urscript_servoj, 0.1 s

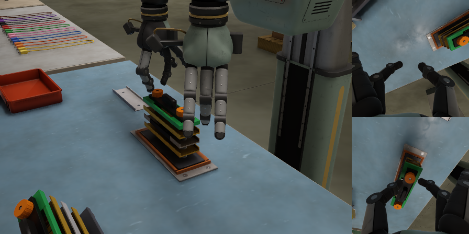R joints 122 7 -118 113 -56 20 -10, 426 9 157, 0 1 -100, -91 -42 -1, 33, tips 0 -26 145, 23 103 129, 0 25 147, -23 102 129. L joints 135 47 -133 117 -70 22 -153, 475 285 207, 1 0 -100, -59 -81 -1, 33, tips 0 27 145, 23 -103 129, 0 -25 147, -23 -100 132. Torso joints 729. Base. Camera 813 776 488, -44 -78 -45, -87 50 -1
servoj([2.1342, 0.1230, -2.0522, 1.9783, -0.9750, 0.3523, -0.1751]) # right
rq_move(188) # right
set_thumb([0.000, -0.026, 0.145]) # right
set_index([0.023, 0.103, 0.129]) # right
set_middle([0.000, 0.025, 0.147]) # right
set_ring([-0.023, 0.102, 0.129]) # right
servoj([2.3587, 0.8222, -2.3188, 2.0468, -1.2290, 0.3820, -2.6723]) # left
rq_move(187) # left
set_thumb([0.000, 0.027, 0.145]) # left
set_index([0.023, -0.103, 0.129]) # left
set_middle([0.000, -0.025, 0.147]) # left
set_ring([-0.023, -0.100, 0.132]) # left
set_torso([0.729])
set_base([0.000, 0.000, 0.0000])

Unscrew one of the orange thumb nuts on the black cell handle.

servoj([2.0792, 0.1358, -2.0024, 1.9697, -1.0462, 0.3189, 0.3138]) # right
set_thumb([0.000, -0.027, 0.145]) # right
set_middle([0.000, 0.024, 0.147]) # right
set_ring([-0.023, 0.102, 0.130]) # right
servoj([2.3574, 0.8225, -2.3193, 2.0471, -1.2282, 0.3807, -2.6720]) # left
set_thumb([0.000, 0.026, 0.145]) # left
set_middle([0.000, -0.025, 0.146]) # left
set_ring([-0.023, -0.103, 0.129]) # left
set_base([0.000, 0.000, 0.0001])
